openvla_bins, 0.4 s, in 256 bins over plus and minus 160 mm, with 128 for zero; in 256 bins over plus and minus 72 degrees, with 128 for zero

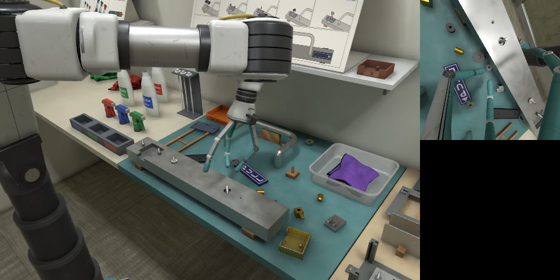R 62 81 998, -19 95 26, -96 -23 16, 89, tips 0 -20 199, 97 56 189, -17 10 199. Base. Camera 672, -8 -85 -52

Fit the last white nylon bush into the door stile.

123 137 128 128 128 128 138 128 128 128 132 130 127 128 128 128 128 128 128
